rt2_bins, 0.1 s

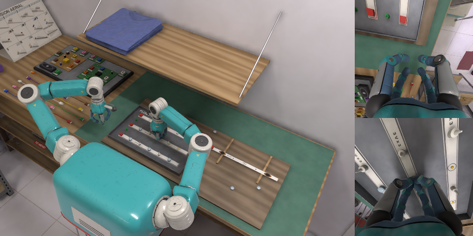R 459 76 859, 1 1 -100, 41 -91 0, 2, tips 0 -7 124, 9 0 124, 0 9 124, -8 0 124. L 334 336 947, 0 0 -100, -59 -81 0, 29, tips 0 21 123, 21 0 123, 0 -21 123, -21 0 123. Base. Camera -449 -547 2116, 61 35 -71, 52 -85 3

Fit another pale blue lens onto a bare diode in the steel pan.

0 128 128 128 128 128 128 255 128 128 128 128 128 128 128 128 128 128 128 128 128 128 128 128 128 128 196 128 128 128 128 128 128 128 128 128 128 128 128 128 128 128
